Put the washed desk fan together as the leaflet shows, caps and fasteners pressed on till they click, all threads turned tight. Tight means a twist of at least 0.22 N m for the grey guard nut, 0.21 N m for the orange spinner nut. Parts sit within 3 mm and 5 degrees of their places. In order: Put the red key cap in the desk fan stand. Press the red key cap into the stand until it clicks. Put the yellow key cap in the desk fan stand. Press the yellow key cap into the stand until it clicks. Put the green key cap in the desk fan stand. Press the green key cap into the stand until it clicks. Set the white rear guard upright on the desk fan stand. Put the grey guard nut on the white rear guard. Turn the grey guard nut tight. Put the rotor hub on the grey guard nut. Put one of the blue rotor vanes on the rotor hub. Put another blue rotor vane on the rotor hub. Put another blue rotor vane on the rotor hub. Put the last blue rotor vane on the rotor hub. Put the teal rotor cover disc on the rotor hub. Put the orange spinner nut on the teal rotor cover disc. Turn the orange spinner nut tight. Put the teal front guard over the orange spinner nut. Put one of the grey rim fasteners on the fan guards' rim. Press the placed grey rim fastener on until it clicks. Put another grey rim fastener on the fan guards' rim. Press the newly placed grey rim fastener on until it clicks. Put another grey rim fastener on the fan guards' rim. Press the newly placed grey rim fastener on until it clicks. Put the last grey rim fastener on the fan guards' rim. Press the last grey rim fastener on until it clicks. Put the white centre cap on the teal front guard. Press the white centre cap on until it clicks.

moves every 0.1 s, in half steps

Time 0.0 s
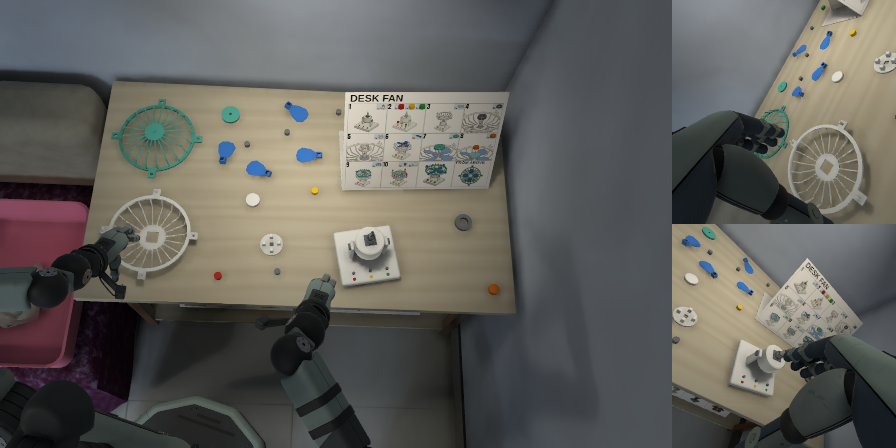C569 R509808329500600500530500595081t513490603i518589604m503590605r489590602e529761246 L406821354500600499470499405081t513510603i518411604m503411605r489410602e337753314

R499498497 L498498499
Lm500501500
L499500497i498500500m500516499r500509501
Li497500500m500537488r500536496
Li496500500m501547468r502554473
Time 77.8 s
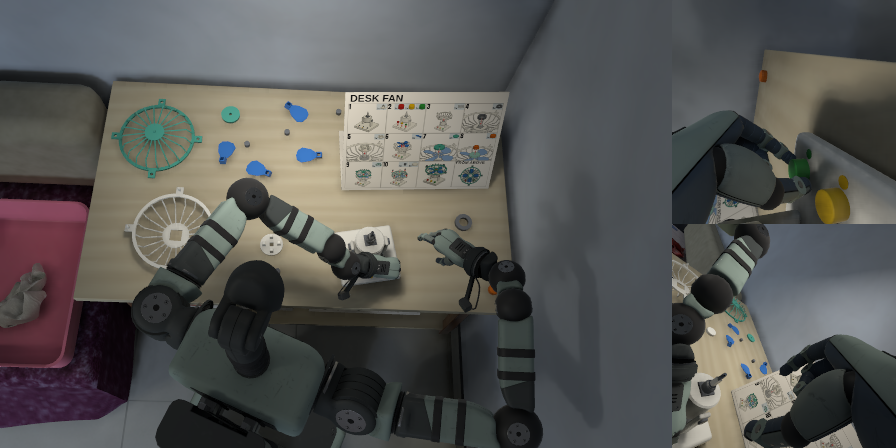C569 R573815362472592528434461564035t512507605i513572605m505537563r491533556e601789266 L557883371515590541402508518007t512475605i513447606m505463557r492465551e471804384

L498500499
hold
hold
Lt500497499i500503499
Lt500499500i500499500
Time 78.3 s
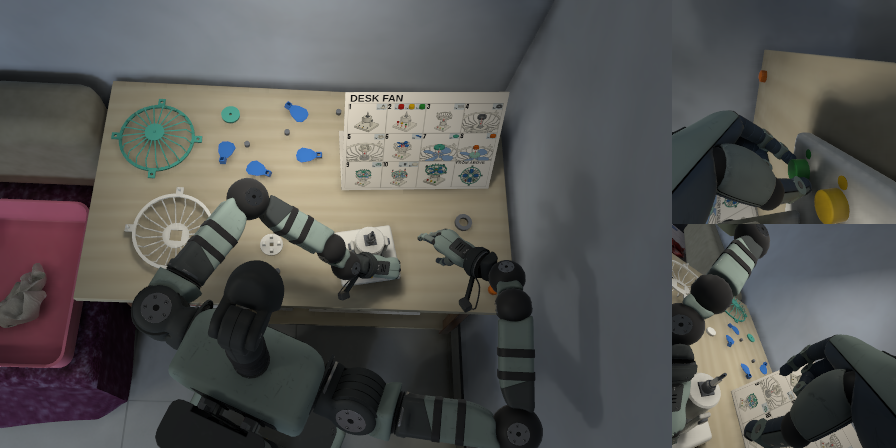C569 R573815362472592528434461564035t512507605i513572605m505537563r491533556e601789266 L557883371515590541402508518008t512475605i513447606m505463557r492465551e471804384

Lt500501500
Li500499500
Lt500501500i500499500
Lt500501500i500498500
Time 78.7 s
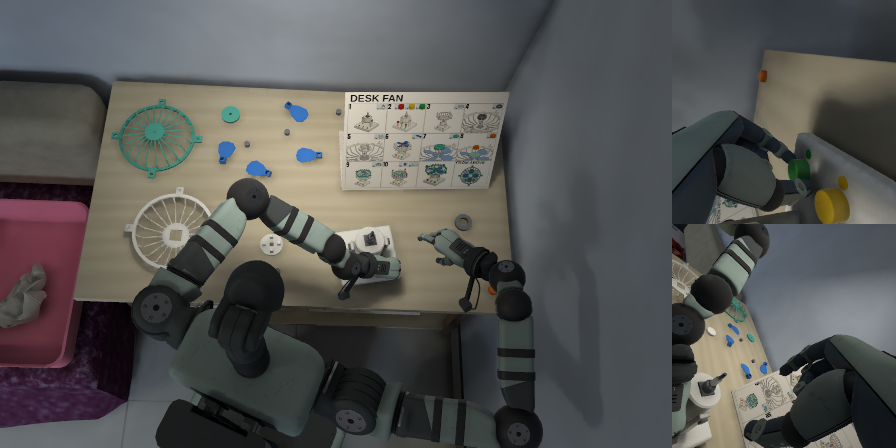C569 R573815362472592528434461564035t512507605i513572605m505537563r491533556e601789266 L557883371515590541402508518010t512477605i513445606m505463557r492465551e471804384

Lt501505500i500495500
Lt501503500i500497500m500500502r500501502
Lt501502499m500501503r500501504
Lt501500499m500501503
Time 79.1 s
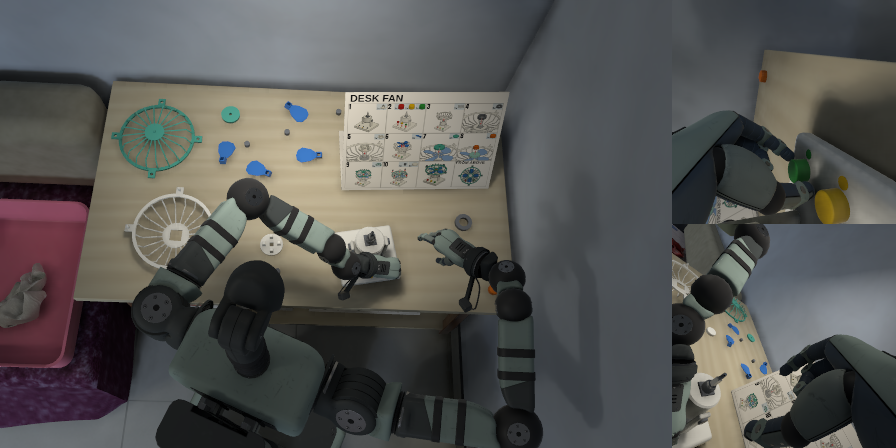C569 R573815362472592528434461564035t512507605i513572605m505537563r491533556e601789266 L557883371515590541402508518014t512480605i513442606m505464559r492466553e471804384

L497494498t501499499m500500503
L498486499499500502500i499501500r500500501
L498480499501500506500t500496500i499505499m500499502r500500501
L500480500501500510500i500506499
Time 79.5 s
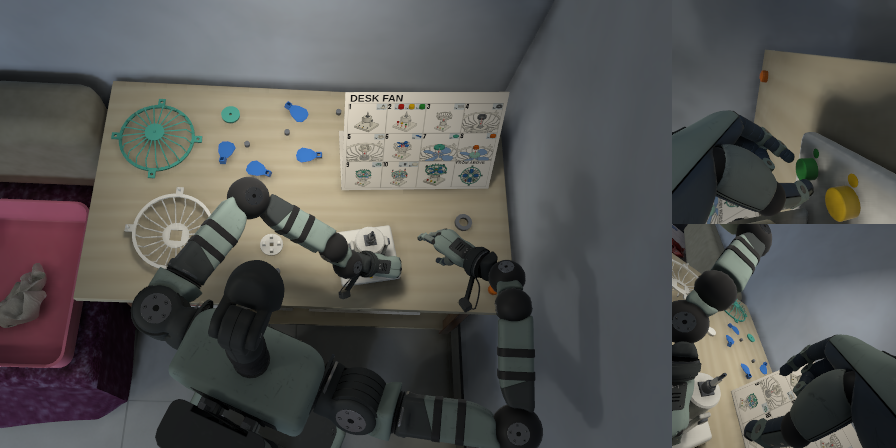C569 R573815362472592528434461564035t512507605i513572605m505537563r491533556e601789266 L557881371513590542402505519011t513477604i513444605m505463562r492466555e471802383

L499486497503500511500t500496501i501506500
L498492499502500508500t500496500
Lt500496500i500504500
L497500501t500495500i500505500
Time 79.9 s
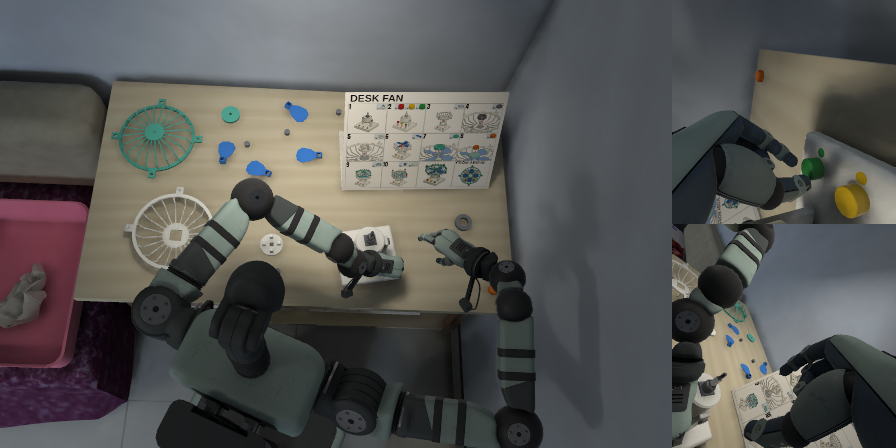C569 R573815362472592528434461564035t512507605i513572605m505537563r491533556e601789266 L557880371508590542402500519004t513473605i513450605m505463562r492466555e474800382

Lt500495500i500505500
Lt500495500i501505500
Lt500495500i501506500
Lt500495500
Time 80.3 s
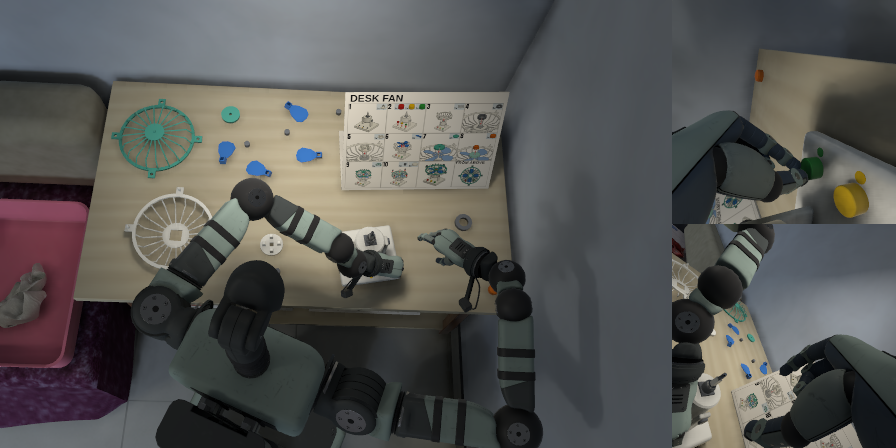C569 R573815362472592528434461564035t512507605i513572605m505537563r491533556e601789266 L557880371508590542402500519000t513467605i514456606m505463562r492466555e474800382

Lt500497500i500502500
L497500498t500492497i501508497m500500499r500500499
L494502499t501485494i503516494m500500497r500500497
L494504499t501485494i503516493
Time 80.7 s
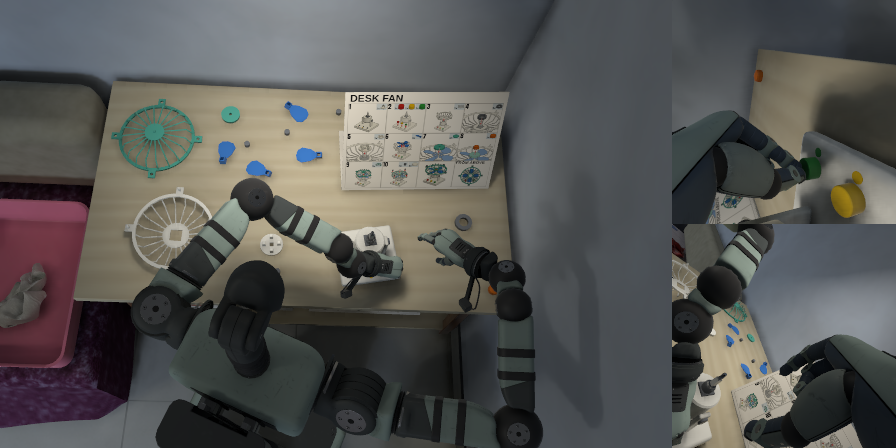C569 R573815362472592528434461564035t512507605i513572605m505537563r491533556e601789266 L557880371508590542402500519000t512465604i514457605m505463561r492466554e473800382

L494504499t501494498i501507498m500500497
L496506500t501496499i501504499m500500497r500500498
L496510500r500500498
L497512498501500503500t501492497i501508497r500499498
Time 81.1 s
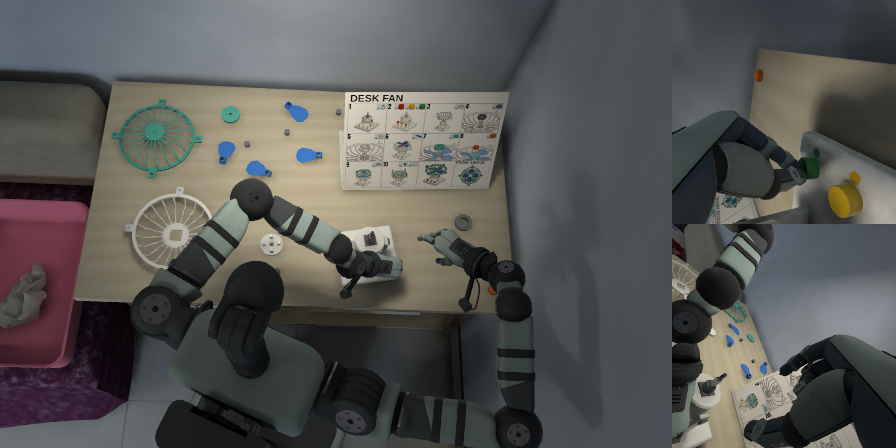C569 R573815362472592528434461564035t512507605i513572605m505537563r491533556e601789266 L557881371509590542402501519000t512466605i514457605m505463557r492466551e473801382

L496514500r500499500
L496516500
Lm500500501r500500501
hold
hold
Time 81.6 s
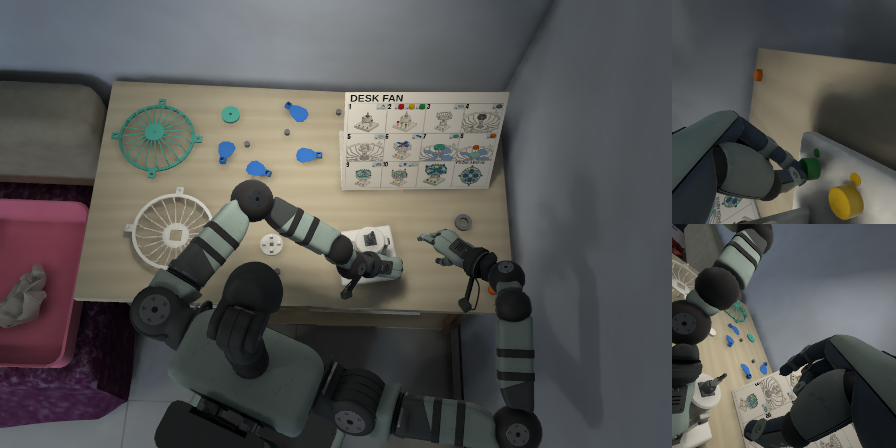C569 R573815362472592528434461564035t512507605i513572605m505537563r491533556e601789266 L557881371509590543402501518000t512467605i514458605m505463558r492465551e474801381

hold
L492512498
L487496487498502503500t501499499i500498500m500500501r500501501
L474476474495502504500t501515501i499483502m500500503r500501503e489486507
L443460460491504504500t501526500i499473500m500500504r500501504e464474520
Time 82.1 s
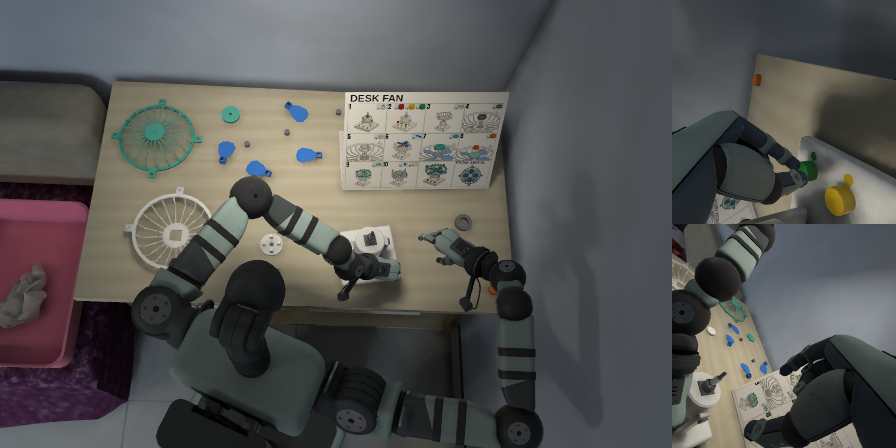C569 R573815362472592527434461564035t512507605i513572605m505537563r491533556e601789266 L554878368507591541402499519004t512473605i513449606m505463560r492466553e473799382

L407452457488508504500t500524500i499475499e441464532
L385452474485510505500e413458538
L377454497484510507500e389460539
L378458519482510510500i500498500e370468535
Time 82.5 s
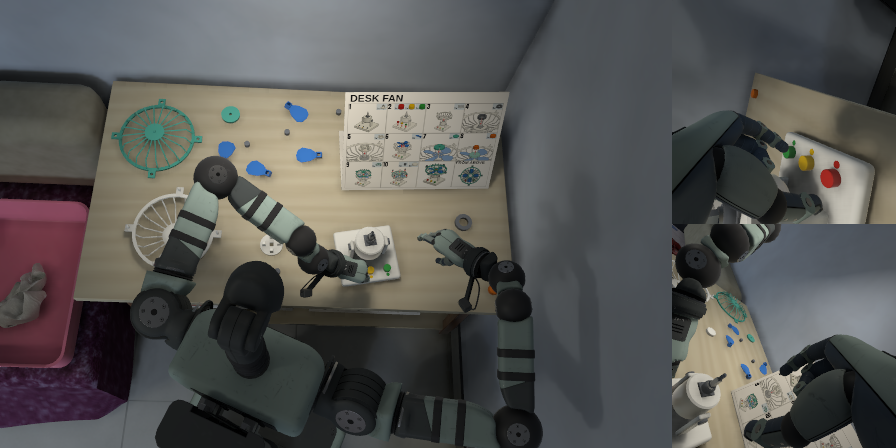C569 R573815362472592528434461564035t512507605i513572605m505537563r491533556e601789266 L530869363506595530404498526033t512492604i513429605m505463562r492466555e455791390

L379460533479512511500
L381462544479512511500
L383462552481512512500
L389464566481512512500e370492483
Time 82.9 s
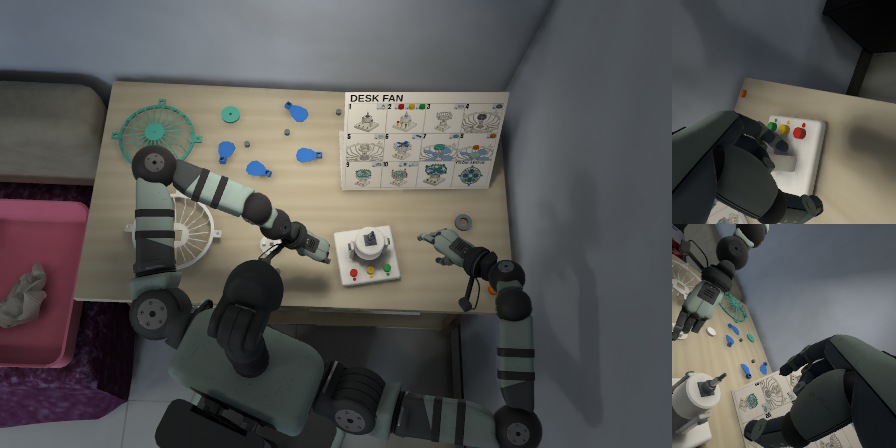C569 R573815362472592528434461564035t512507605i513572605m505537563r491533556e601789266 L506861373501599516406495535034t512493604i513429605m505463562r492466555e424786392

L398466578481510512500e387498477
L416470591484510511500e425500480
L435476598486510510500e463492487
L464484588489506507500
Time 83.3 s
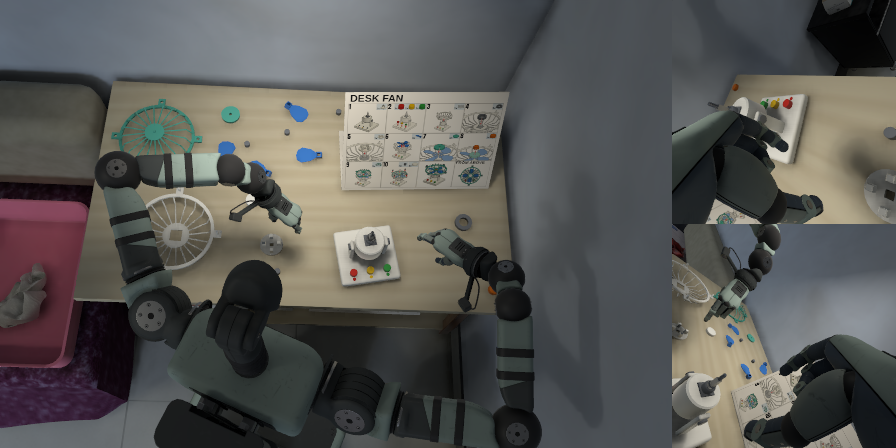C569 R573815362472592528434461564035t512507605i513572605m505537563r491533556e601789266 L489855391495600505410493542034t512493604i513429605m505463562r492466555e407786388

L491490567492504505500
L503494537
hold
hold
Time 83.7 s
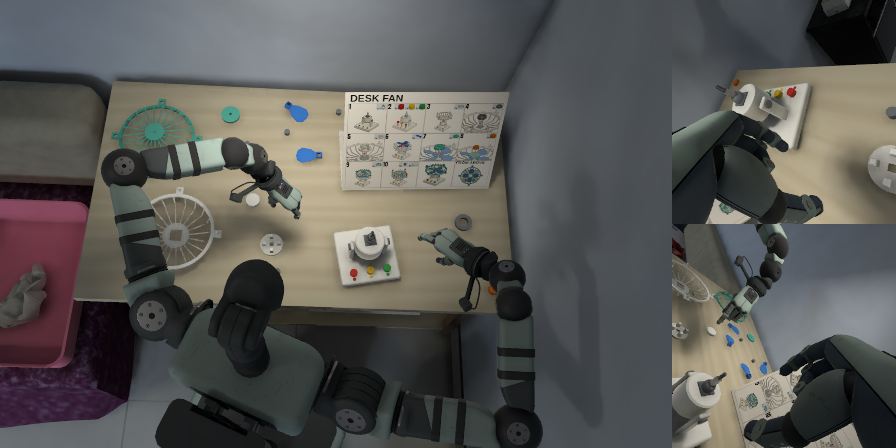C569 R573815362472592527434461564035t512507605i513572605m505537563r491533556e601789266 L490855398493600503410493544034t512493604i513429605m505463562r492466555e410784388

hold
hold
Lt500502501i501497501m500500504
Lt500507501i503491501m499497519
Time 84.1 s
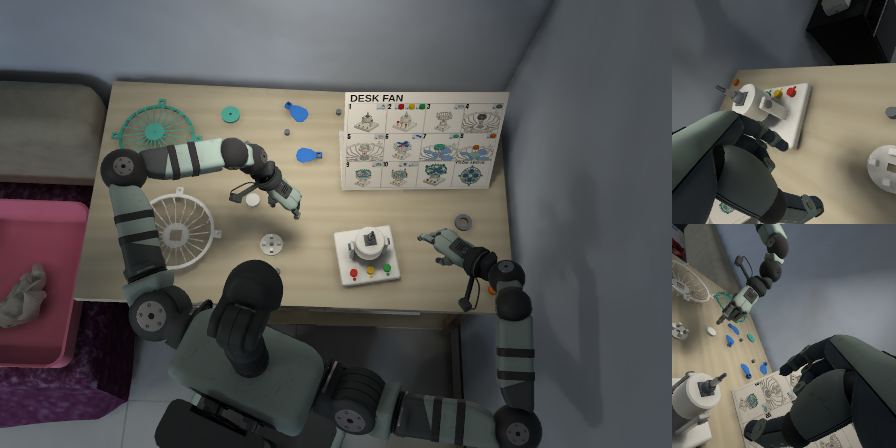C569 R573815362472592528434461564035t512507605i513572605m505537563r491533556e601789266 L489855398493600503410493543036t512494605i513426606m505463565r492466555e410784388

L498500499t500513500i505486500m499478537
Lt501515498i505487498m500456537
Li502492498m501453523
Li503497499m501469506
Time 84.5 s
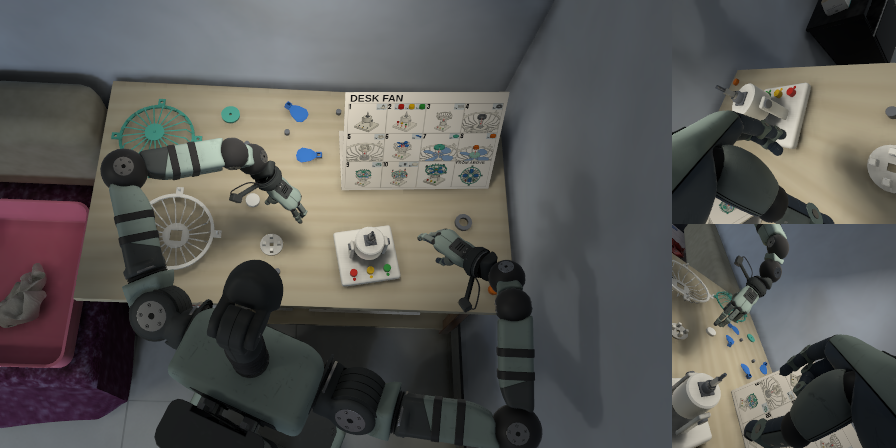C569 R573815362472592528434461564035t512507605i513572605m505537563r491533556e601789266 L489855398493600503410493543079t513509604i518414605m505420606r492466555e410784388

Li502497499m501485500
Lt500501500
hold
B500500504
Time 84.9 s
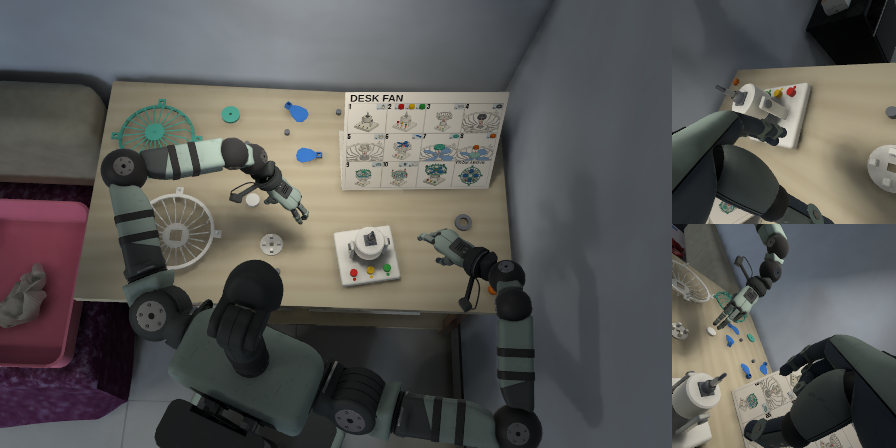C569 R573815362472592528434461564035t512507605i513572605m505537563r491533556e601789266 L489855398493600503410493543081t513511603i520413605m505411605r492466555e410784388

B500500515
B501500532
B501499548
B501499559
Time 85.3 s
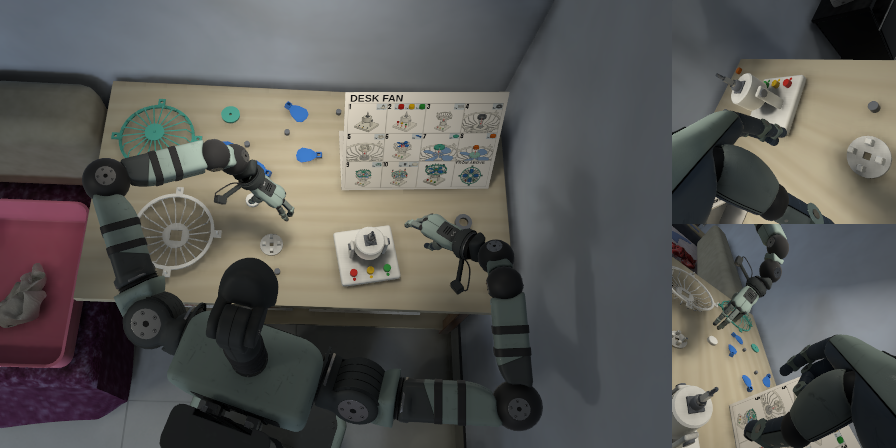C569 R564815372469592524428461557035t512507605i513572605m505537563r491533556e602789276 L478855399493600502406493534081t513510603i520413605m505411605r492466555e402784383

B501499566
B501499569
B501499568
B501500561
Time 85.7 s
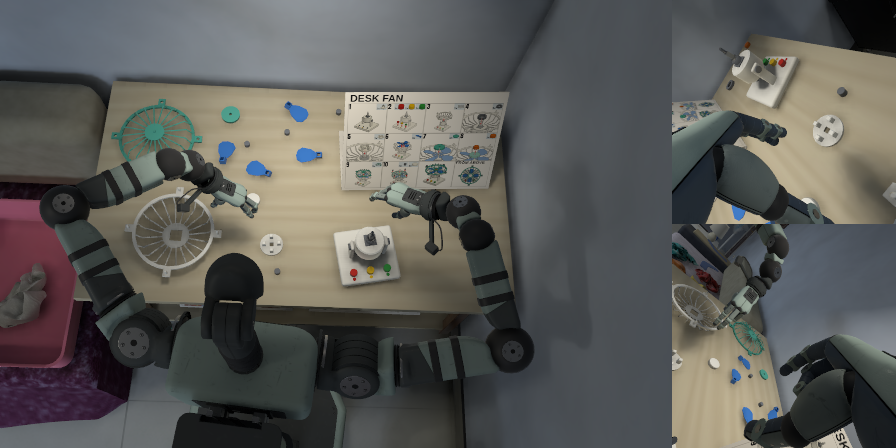C569 R545815389465592518418461541035t512507605i513572605m505537563r491533556e602789302 L455855398493600501401493514081t513510603i520413605m506411605r492466555e384784367

B501500550
B501500536
B501499520
hold
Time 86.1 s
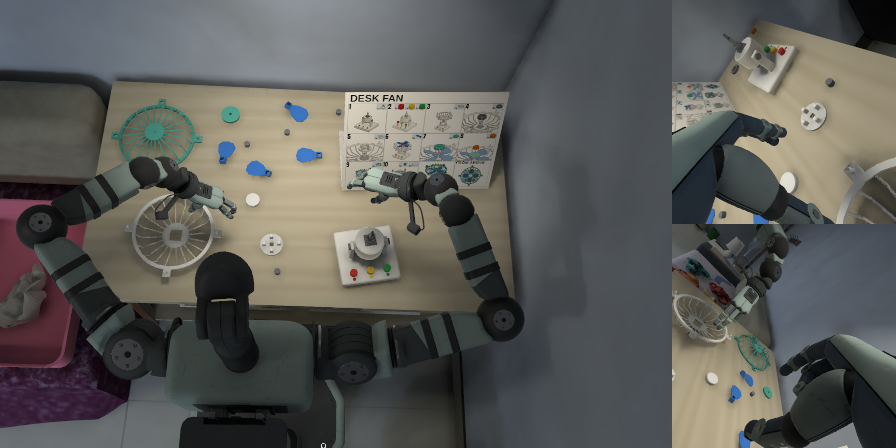C569 R535815395464592514414461534035t512507605i513572605m505537563r491533556e599789317 L445855396493600500400493505081t513510603i520413605m506411605r492466555e375784356

hold
hold
hold
hold
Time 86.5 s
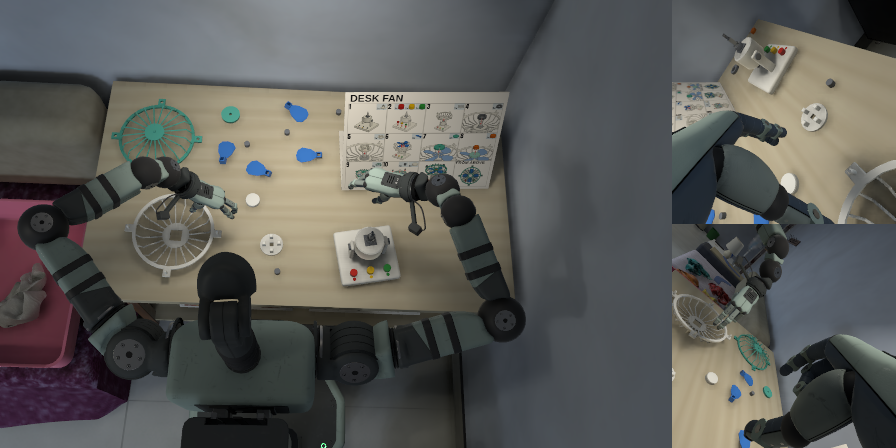C569 R536815395464592515414461534035t512507605i513572605m505537563r491533556e599789317 L445855396493600500400493505081t513510603i520413605m506411605r492466555e376784357

L469502497t500498501i500502501m500502500
L437506496t500495501i500505500m500505500
L409510495t500492501i500508500m500508500
L390512496t500490501i500510500m500510500
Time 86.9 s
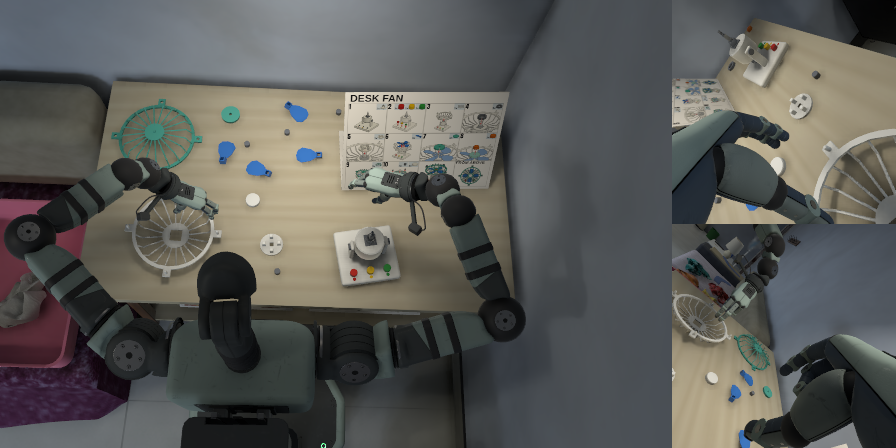C569 R536815395464592515414461534035t512507605i513572605m505537563r491533556e599789317 L431856396493600500400493505074t513505604i520420605m505417605r492466555e370785351

L383514496t500490501i500510500m500511500
L383514496t500493500i500505500m500510500e462512458
L383516496t500496499i500504500m500505500e470514465
L383518496t499497498m500503500e477512472
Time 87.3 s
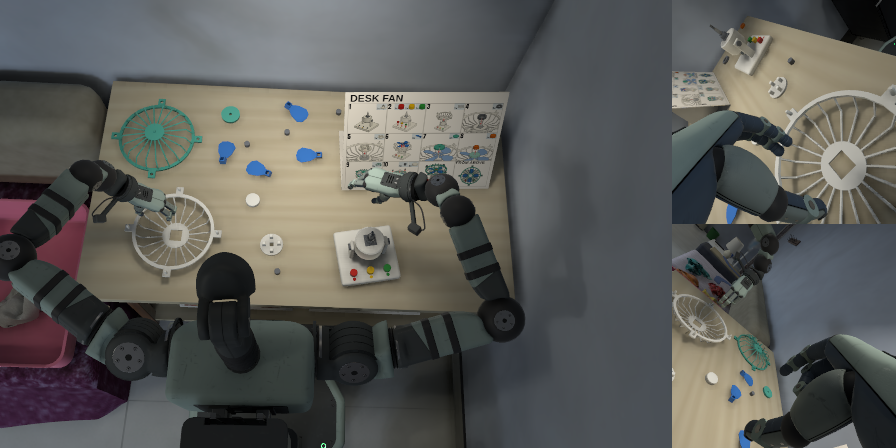C569 R536815395464592515414461534035t512507605i513572605m505537563r491533556e599789317 L406860395493600500400493505055t513496605i520428606m505428605r492466555e362787342

L385518495t500503500i500502500m500503500
L385520495500498500500t500495500i500505500m500506499r500500499
L392522497t500498500i501500500m500500499r499500500
L402524496t500496500i500501500m500501500r500499500
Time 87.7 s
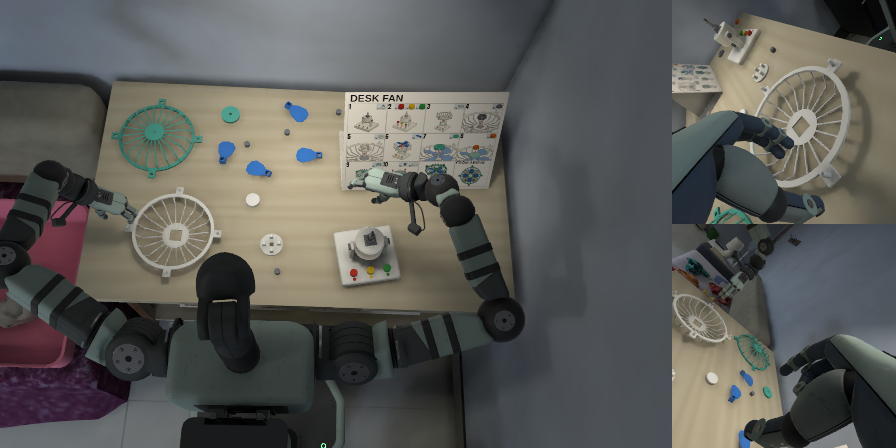C569 R536815395464592515414461534035t512507605i513572605m505537563r491533556e599789317 L383865394494600500400494504049t513493605i520431606m505431605r491466555e359789338

L427520497501500503500t500499500i500498500m500497501r500500501
L447518498
L468514499
L480512497e506494509
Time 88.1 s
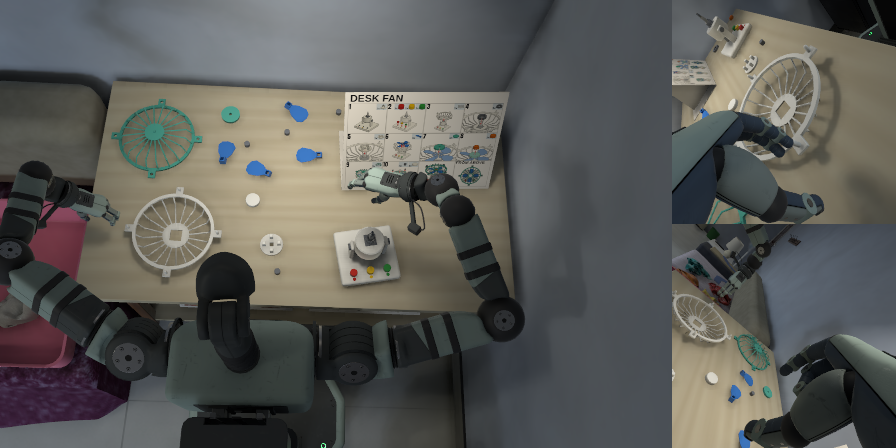C569 R536815395464592515414461534035t512507605i513572605m505537563r491533556e599789317 L372868394493600500400493504050t513492605i520429606m505429606r492466556e360789340

L490510496e506492506
L497506498
hold
L501500498
hold
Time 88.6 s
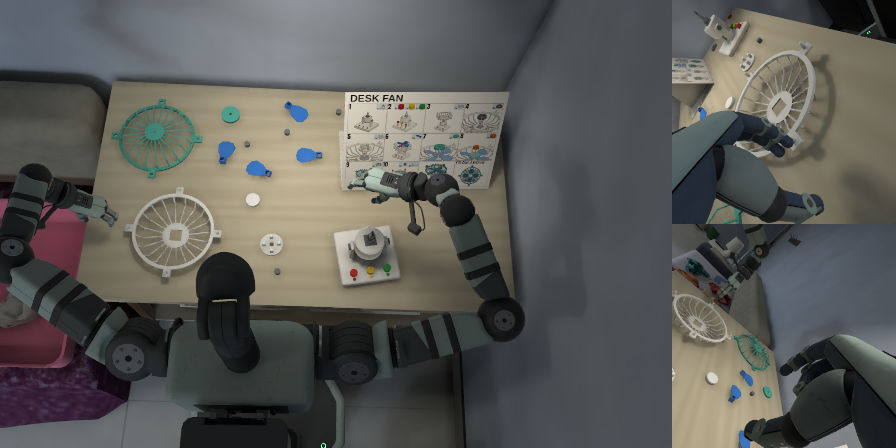C569 R536815395464592515414461534035t512507605i513572605m505537563r491533556e599789317 L371870394493600500400493504051t513492605i520429606m505429606r492466556e361788341

hold
hold
hold
L502498497
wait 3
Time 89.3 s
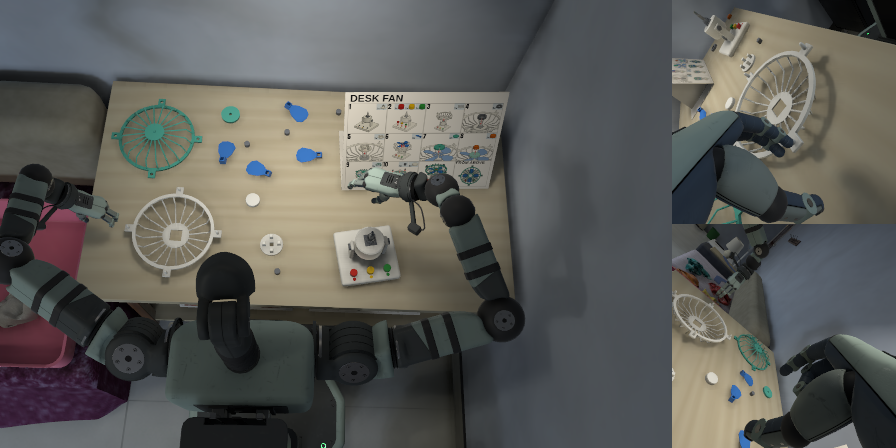C569 R536815395464592515414461534035t512507605i513572605m505537563r491533556e599789317 L372870394493600500400493504051t513492605i520429606m505429606r492466556e361788340

L531506500
L563516501
L579522502
L574528501498500499500
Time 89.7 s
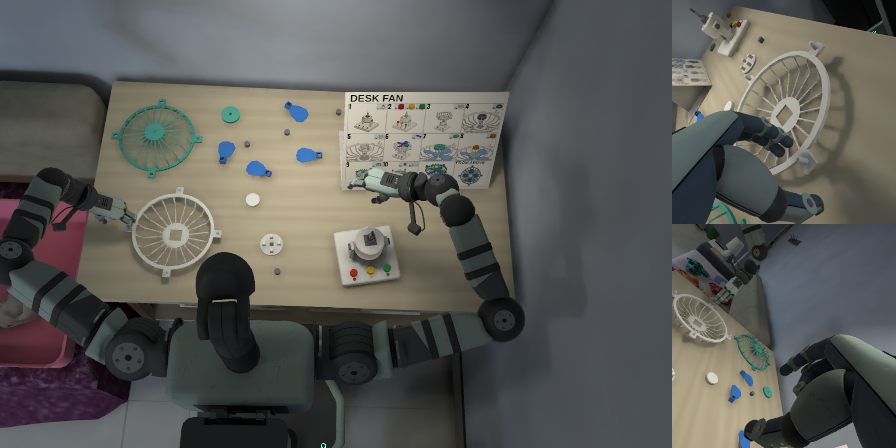C569 R536815395464592515414461534035t512507605i513572605m505537563r491533556e599789317 L384873395493600500400493504051t513492605i520429606m505429606r492466556e360790340

L549534500
L520540498500500500500i500501500m500502500
L501536498t500497500i500504500m500505500
L497528498m500505500
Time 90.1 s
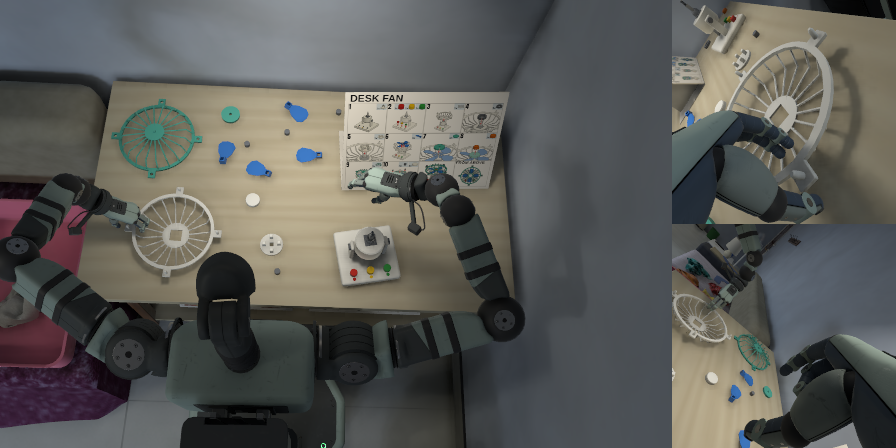C569 R536815395464592515414461534035t512507605i513572605m505537563r491533556e599789317 L388881395493600499400493504047t513491605i520432606m505432606r492466556e361793343

L497514498i500504500m500506500
L499504497t500497500i500505500m500506500
Lt500497500i500505500m500506500
Lt500496500i500506500m500506500
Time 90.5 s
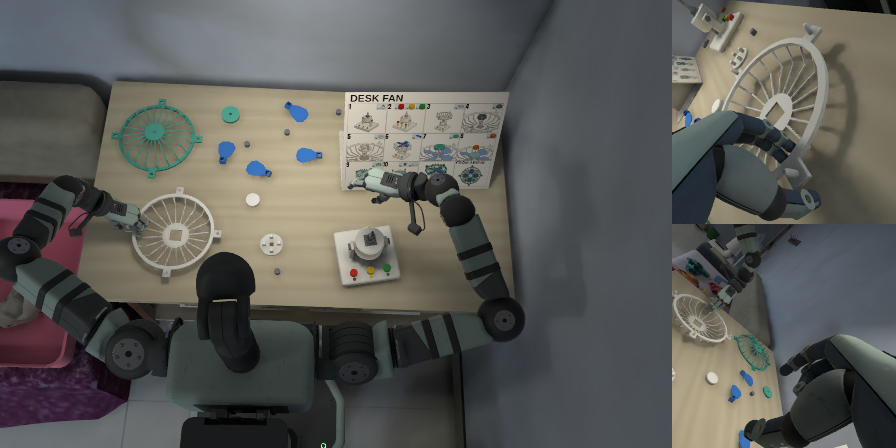C569 R536815395464592515414461534035t512507605i513572605m505537563r491533556e599789317 L388883395493600499400493504037t513488605i520437606m505439606r492466556e361794343

Lt500496500i500506500m500506500
Lt500495500i500506500m500506500
Lt500495500i500506500m500506500
Lt500494499i500506499m500507499
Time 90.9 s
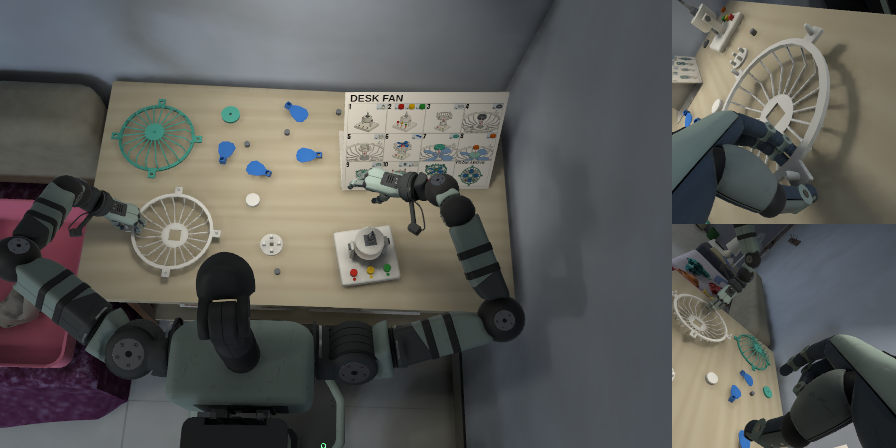C569 R536815395464592515414461534035t512507605i513572605m505537563r491533556e599789317 L388883395493600499400493504026t513483605i520444606m505445606r492466556e361794343

Lt500498499i500506499m500501499
Lt500493498i500503499m500504498r500500499
Lt501479495i499508498m499510496r500500498
Lt503467489i498513495m499515493r500500497
Lt504465486i497516494m499517492
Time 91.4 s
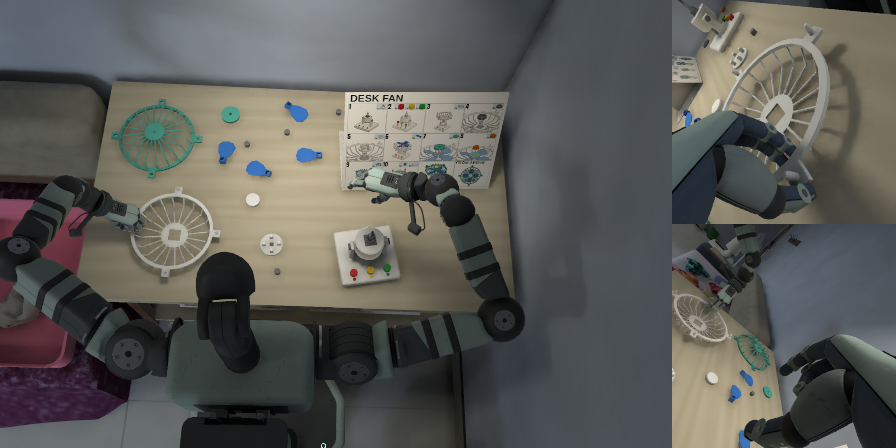C569 R536815395464592515414461534035t512507605i513572605m505537563r491533556e599789317 L388883395493600499400493504023t513482604i520446605m505446605r492466554e361794343

Li497517494r500500498
R504498498 L501494498m499518492r500500498
R527498502 L500472496t502482492i499512495m499509496r500500498
R554498508 L501446491t500491498i499511496m500502501r500500498
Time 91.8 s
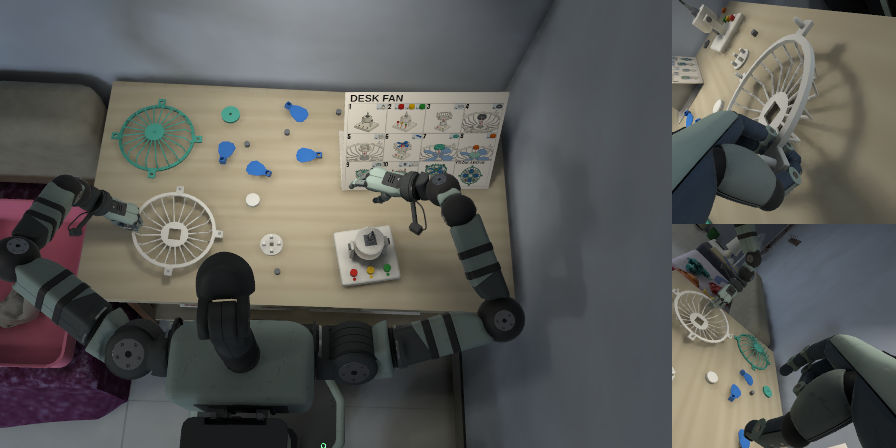C569 R538815395464592515414461534035t512507605i513572605m505537563r491533556e599789317 L388881395493600499400493504000t515462599i518453603m505460600r492466552e361793343

R579498513 L505416477500498500500t500490497i499512496r500500498
R588498514 L511396462t500488495i498512495m500503499r500500498e478470449
R577498512 L524390454501496498500t501485493i498513495m499505498r500500498
R556498509 L538392453499496497500t501485492m499505497r500499498
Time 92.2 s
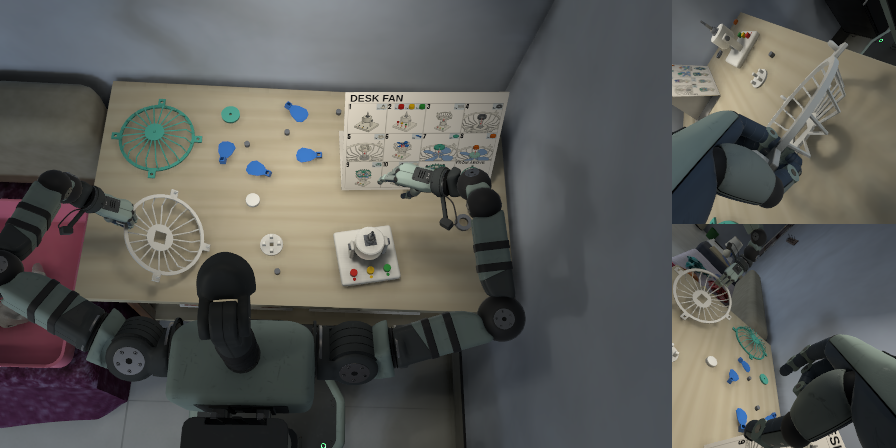C569 R555815398463592515415460534035t512507605i513572605m505537563r491533556e599787317 L391861388493600500400493502000t514461600i518456603m505461601r492466549e356787332

R528498503 L554398454t503483491i499513495m499508496
L568406455498496499500t503483491i498514494r500499499
R501500498 L581416456499494497500m500507497r500499499
L592426458t502485492i495512495m499505498
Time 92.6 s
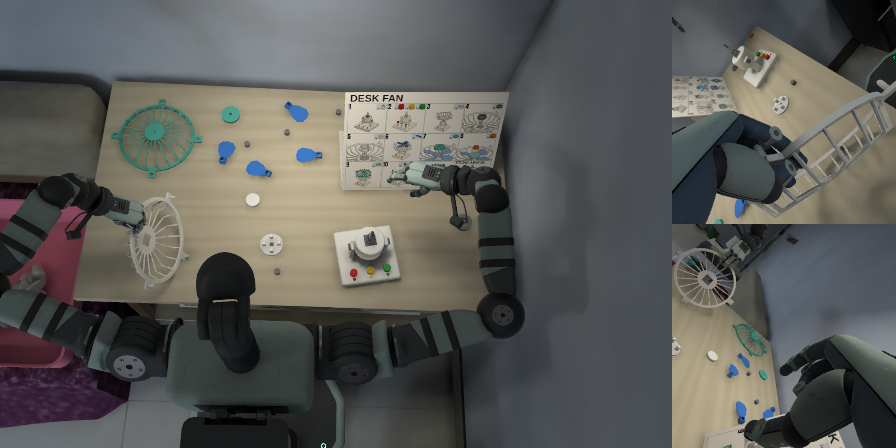C569 R558815399464592515414461534035t512507605i513572605m505537563r491533556e598786318 L405841379494600500400494499000t514456598i522460603m504466599r492465548e354784324

L600438463499496497500t502485492m499505498r500499499
L605446466499494497500i495512495
L612454468499494497500t506483490i499516492m500501501
L615462470500494496500t505483490i498514493m500503500e530464535
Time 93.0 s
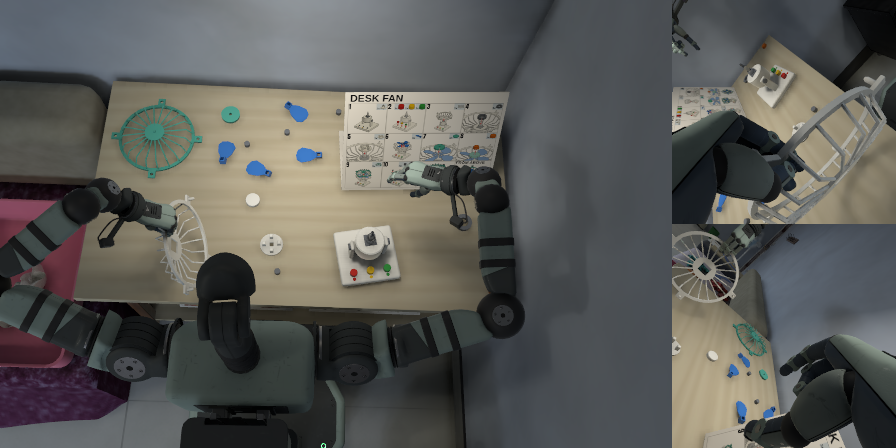C569 R558815399464592515414461534035t512507605i513572605m505537563r491533556e598786318 L427829372495600500400495496000t512457599i519460604m504468598r492464547e357778326

L619470475500494496500t504483490e539460547
L620476480500494496500i496512494m500504498
L622482481500494496500
L623486484500496496500m499505497
